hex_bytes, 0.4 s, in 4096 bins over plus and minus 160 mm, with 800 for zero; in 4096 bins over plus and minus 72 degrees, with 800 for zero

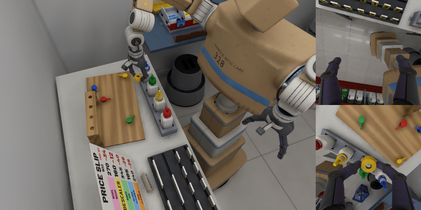R -92 803 710, -1 100 0, -77 -1 64, 29, tips 0 -22 146, 0 23 146. L 343 670 328, 0 100 0, -57 0 82, 126, tips 0 75 146, 0 -74 147. Base. Camera 1876, 0 83 56, 100 0 0

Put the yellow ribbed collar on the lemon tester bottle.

7483D38AC7FF8032F0E348008008008008008008027F6803800800800000800800800800800800800800800
